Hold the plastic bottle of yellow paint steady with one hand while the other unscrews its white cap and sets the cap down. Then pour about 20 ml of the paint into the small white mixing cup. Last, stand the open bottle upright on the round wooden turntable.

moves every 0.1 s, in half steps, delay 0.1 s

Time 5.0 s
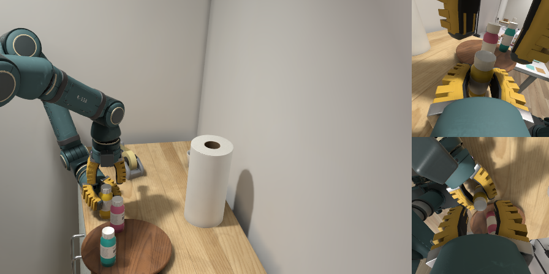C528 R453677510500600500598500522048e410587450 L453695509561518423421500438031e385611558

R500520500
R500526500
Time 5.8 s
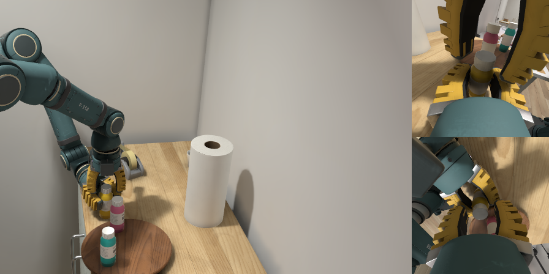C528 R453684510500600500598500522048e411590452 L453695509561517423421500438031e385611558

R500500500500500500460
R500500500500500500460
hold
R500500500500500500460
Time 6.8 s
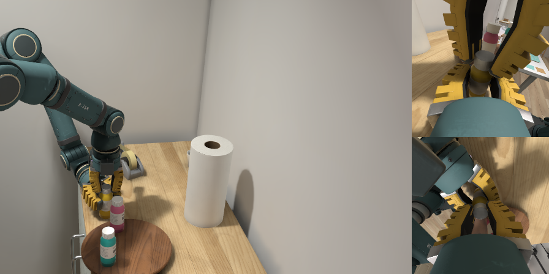C528 R453683510500600500598500522021e411590452 L453695509561518423421500438031e385611558

R500508500
R500512500500498500500
R500516500500492500500
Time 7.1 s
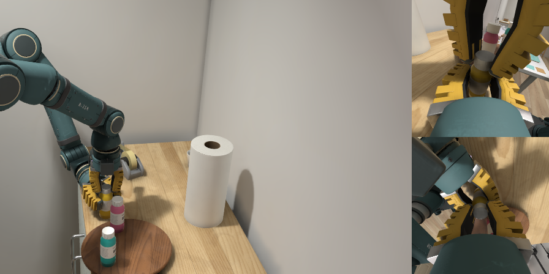C528 R453684510500600500598500522021e411590452 L453695509561518423421500438031e385611558

R500518500500484500500
R500518500500472500500
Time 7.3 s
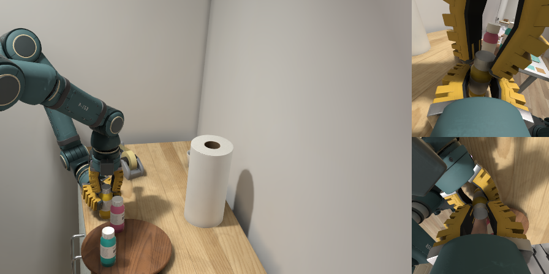C528 R453684510500600500597500524022e411590452 L453695509561517423422500438031e385612558

R500518500498460499500
R500518500498442501500
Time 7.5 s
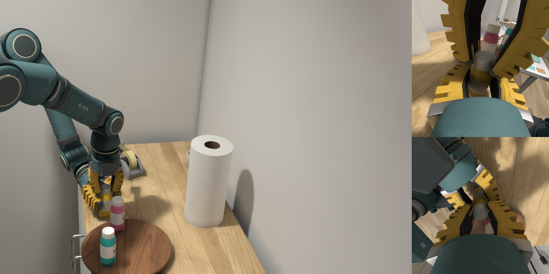C528 R453684510501600501595499532022e412590451 L453695509561517423422500438031e385612558

R500518500499424502500e533514484
R500516500499404502500
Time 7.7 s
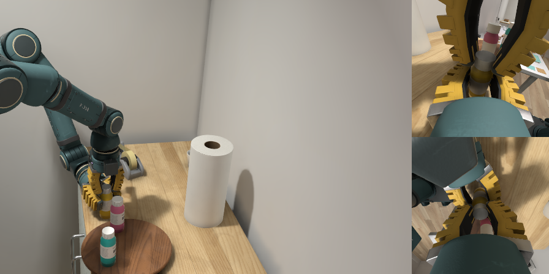C528 R453684510501600500587500550023e413590451 L453695509562517423422500438031e385612558

R502516501500392500500
R502514501500390500500
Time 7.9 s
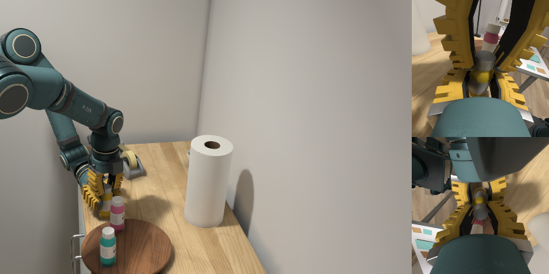C528 R453684510500600500565500576023e417591448 L453695509561518423422500438031e385612558

R502514501499390502500
R502514501499390502500
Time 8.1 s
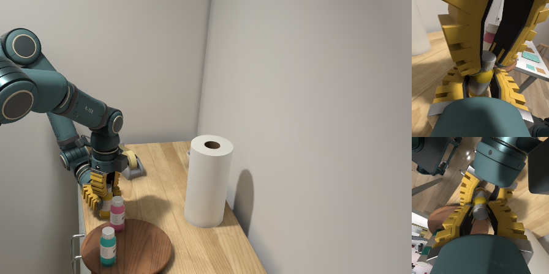C528 R452684510501600500530499596023e420592445 L453695509561517423422500438031e385612558

R502514501499388502500
R502514501500388500500
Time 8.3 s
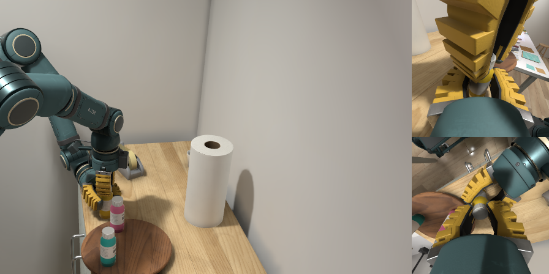C528 R453684510500600500490500600022e422593443 L453695509561518423422500438031e385612558

R502512501500390500500e536524482
R502512501499388502500
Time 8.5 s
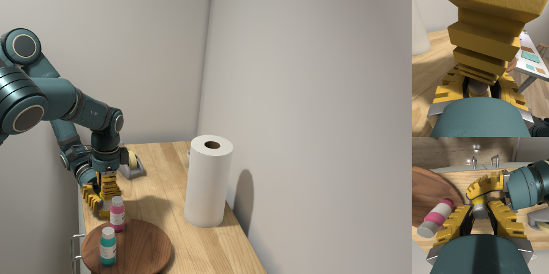C528 R453684510500600501452500588022e425594441 L453695509561517423422500438031e385612558

R502512501499386502500
R499512502498386499500
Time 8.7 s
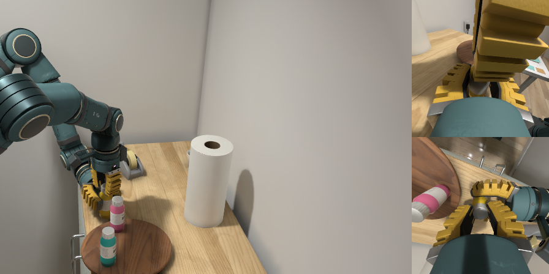C528 R453683510500600501428500569022e429597438 L453695509561517423422500438031e385612558

R499510502498388499500
R500510500498390499500
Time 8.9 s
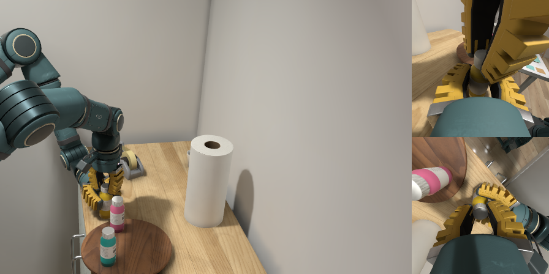C528 R453683510500600500403500524022e431598437 L453695509561517423422500438031e385612558

R502510501499386502500
R500510500499388502500e529530485
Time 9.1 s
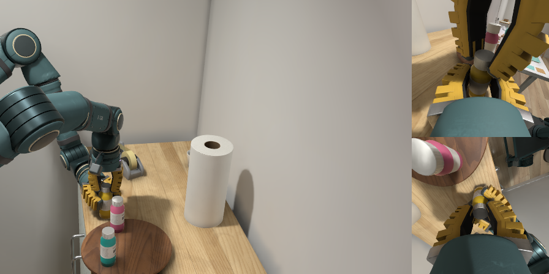C528 R453683510500600500401500484022e433600435 L453695510561517423422500438031e385611558

R500510500500388500500e528532487
R500508500500390500500e524528488
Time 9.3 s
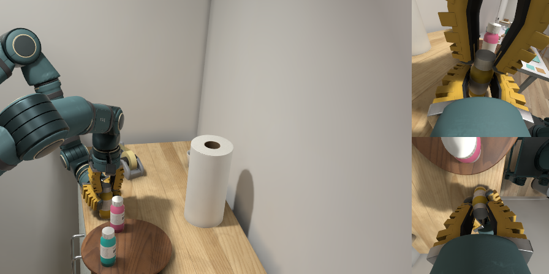C528 R453683510500600500416500446021e436603433 L453695510561518423422500438031e385611558

R500508500498386499500e523528490
R500508500498388499500
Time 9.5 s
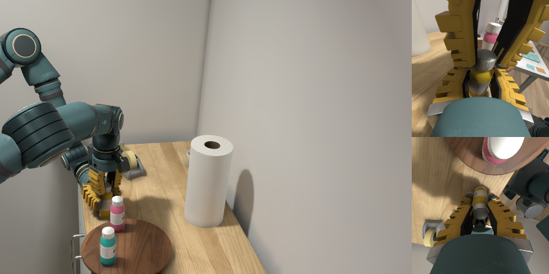C528 R453683510500600500444500417021e439606432 L453695509561518423422500438031e385611558

R500506500500388500500
R500506500500388500500
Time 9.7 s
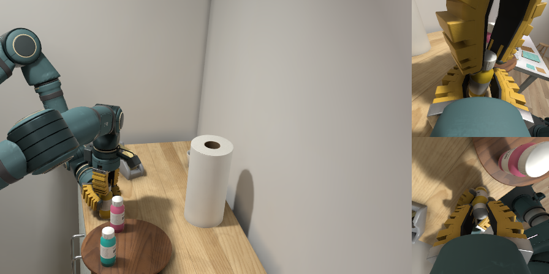C528 R453683510500600500480500402021e441608431 L453695509561517423422500438031e385611558

R500506500500386500500
R500506500500390500500
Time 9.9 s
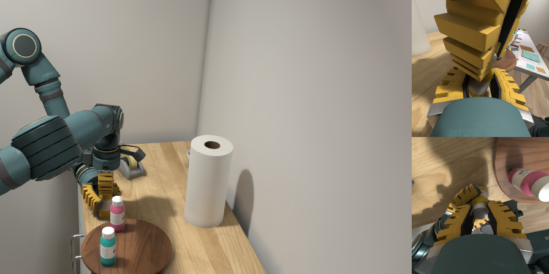C528 R453683510500600500522500402021e442611430 L453695509561518423422500438031e385611558

R501504498500394500500e517528490
R500502500500418500500
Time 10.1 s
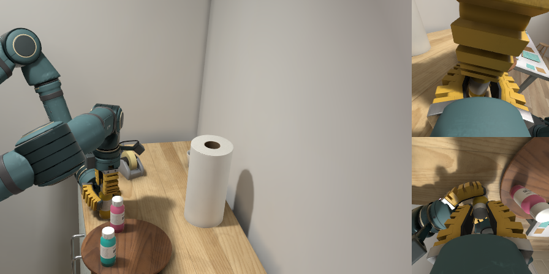C528 R453683510500600500559500419021e444613429 L453695509561518423421500438031e385611558

R500498500500446500500
R500496500500474500500
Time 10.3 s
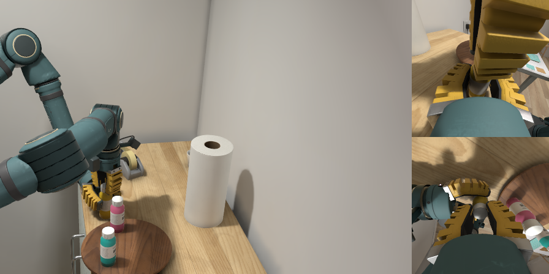C528 R453683510500600499581500441021e445615428 L453695509561518423421500438031e385611558

R500494500
hold
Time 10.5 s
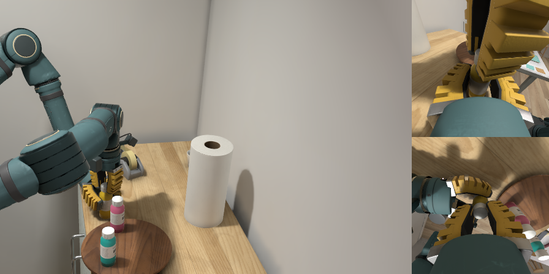C528 R453682510500600500587500451021e446616428 L453694509561517423421500438031e385611558

R500498500
hold
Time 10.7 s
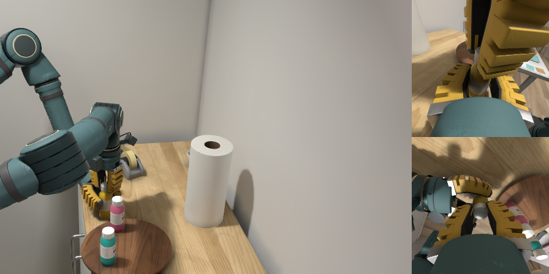C528 R453682510500600499587500451021e445616428 L453695509561517423421500438031e385611558

hold
R500478500
R507460504
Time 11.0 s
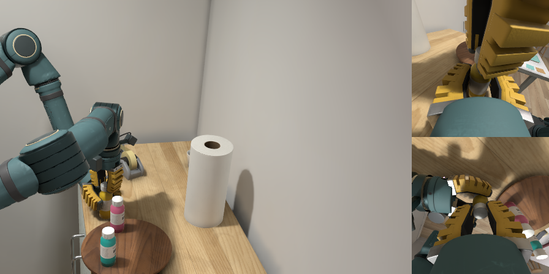C528 R453682510500600499587500451021e445615428 L453695509561517423421500438031e385611558

R538462520502504501500
R570478539500508500500
